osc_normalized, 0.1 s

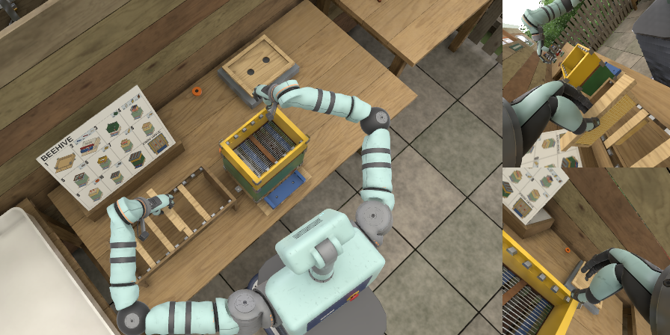R 617 -202 360, 1 1 -100, 99 13 1, 34, tips 12 16 105, 18 62 105, 3 63 105. L 491 267 339, 0 -2 -100, -12 99 -2, 17, tips 13 -23 104, 17 -52 105, 4 -52 105. Base. Camera 33 233 1740, 28 -18 -94, -57 -82 -1

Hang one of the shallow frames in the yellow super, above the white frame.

[0.002, -0.002, 0.001, 0.000, 0.000, 0.000, 0.16, 0.000, 0.000, 0.000, 0.000, 0.000, 0.000, 0.000, 0.000, 0.000, 0.008, -0.142, 0.039, 0.000, 0.000, 0.000, 0.95, 0.000, 0.000, 0.000, 0.000, 0.000, 0.000, 0.000, 0.000, 0.000, 0.000, 0.000, 0.000]
